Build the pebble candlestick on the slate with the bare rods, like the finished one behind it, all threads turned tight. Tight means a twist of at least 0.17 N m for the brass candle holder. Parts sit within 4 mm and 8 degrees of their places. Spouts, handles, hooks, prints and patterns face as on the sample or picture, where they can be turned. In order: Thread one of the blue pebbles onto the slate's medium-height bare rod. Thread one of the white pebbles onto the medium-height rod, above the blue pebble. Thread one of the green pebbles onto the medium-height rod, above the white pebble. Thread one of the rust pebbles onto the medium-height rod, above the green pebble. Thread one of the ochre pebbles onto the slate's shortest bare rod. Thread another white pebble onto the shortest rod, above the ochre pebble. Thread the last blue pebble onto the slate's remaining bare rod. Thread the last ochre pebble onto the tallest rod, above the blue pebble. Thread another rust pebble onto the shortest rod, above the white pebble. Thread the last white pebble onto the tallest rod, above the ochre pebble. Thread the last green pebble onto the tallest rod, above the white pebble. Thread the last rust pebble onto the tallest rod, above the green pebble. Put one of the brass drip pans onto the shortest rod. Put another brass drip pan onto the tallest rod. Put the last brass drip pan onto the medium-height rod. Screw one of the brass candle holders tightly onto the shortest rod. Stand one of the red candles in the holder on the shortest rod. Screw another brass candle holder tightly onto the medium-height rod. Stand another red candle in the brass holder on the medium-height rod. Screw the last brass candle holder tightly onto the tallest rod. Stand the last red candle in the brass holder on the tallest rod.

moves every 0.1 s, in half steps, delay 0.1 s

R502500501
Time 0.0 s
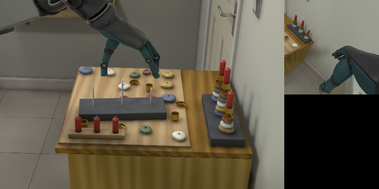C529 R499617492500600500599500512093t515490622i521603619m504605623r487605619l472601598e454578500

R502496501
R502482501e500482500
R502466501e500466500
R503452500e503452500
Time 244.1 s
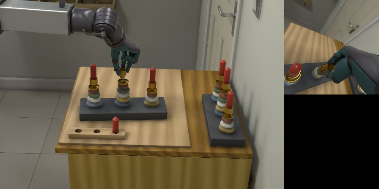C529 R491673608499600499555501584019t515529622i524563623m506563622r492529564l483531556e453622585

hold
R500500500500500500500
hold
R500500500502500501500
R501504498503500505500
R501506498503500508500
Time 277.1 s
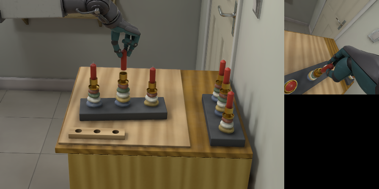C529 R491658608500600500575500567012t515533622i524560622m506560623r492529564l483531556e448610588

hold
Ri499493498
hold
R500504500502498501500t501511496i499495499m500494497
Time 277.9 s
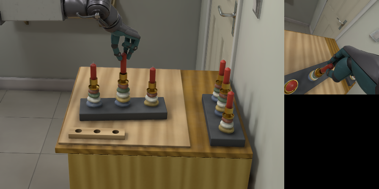C529 R491660608499600501574500567012t515533621i524561622m506560623r492529564l483531556e449612588

R500514500
R501514498
R501516498t501513495i499494498m500493497
R501518498t502515495i499493498m500492497
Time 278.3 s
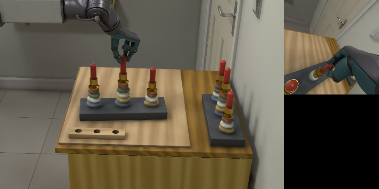C529 R491662608499600501574500567012t515533621i524560622m506560623r492529564l483531556e448614588

R501520498t502516494i498492498
R503522500
R503520500m499491496
R500516500
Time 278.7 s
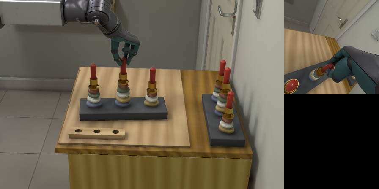C529 R491665608499600501574500567012t515533621i523560622m507560623r492529564l483531556e449617588

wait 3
R503510500t501508497i500496499m500496498
R503508500t500501500i500501500m500501500r500500501
Rt500499500r500500501
R501504498m500501500r500500499
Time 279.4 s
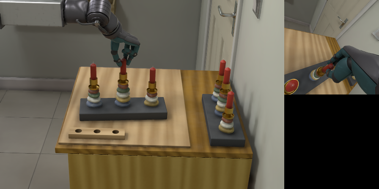C529 R491666608499600501574500567013t515532621i524560622m506560622r492529564l483531556e449617588

R501490498i500501500m500501500r500500499
R501472498t500499500i500501500m500501500
R501450498t500496500i500506500m500505500r500500501
R501434498t500491500i500511500m500510500r500500505l500500502
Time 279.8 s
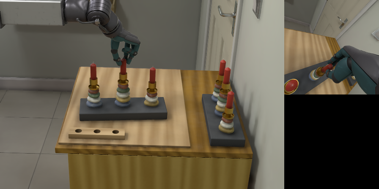C529 R491665608499600501574500567016t515530621i523562623m506561622r492529564l483531556e448615588

R501428498t500493500i500509500r500499506l500500508
R500432500m500506500r499502509l500500510
R500448500r499502508l499501509
R503464500t500500501
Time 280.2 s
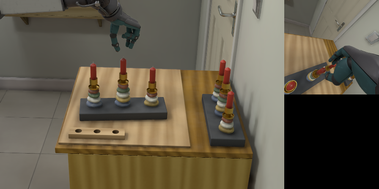C529 R491649608499600501574500567034t515523621i523572623m506571622r492529572l483531563e449603588

R503482500r500501503l500500503
Rr500501501l500501502
R501500498l500501502
Rl500501502
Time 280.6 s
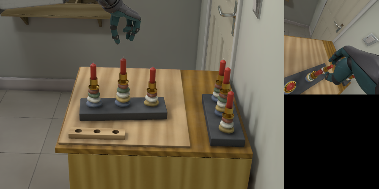C529 R491644608499600501574500567035t515523622i523572623m506572622r492531578l482532569e449599588

hold
hold
hold
hold
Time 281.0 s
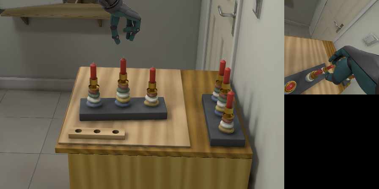C529 R491644608499600501574500567035t515523622i523572623m506572622r492532578l482532570e449599588

hold
hold
hold
hold
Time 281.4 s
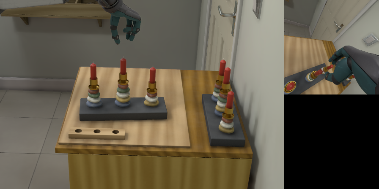C529 R491644608499600501574500567035t515523622i523572623m506572622r492532578l482532570e449599588

done
